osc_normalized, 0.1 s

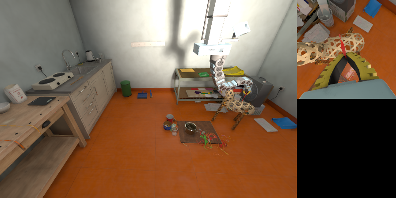R 737 183 670, 38 22 -90, 75 -65 16, 0. Base. Camera -564 -1359 1588, -7 84 -54, 100 5 -4

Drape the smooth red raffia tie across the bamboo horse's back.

[-0.072, -0.085, -0.089, 0.000, 0.000, 0.000, 0.99, 0.000, 0.000, 0.000]
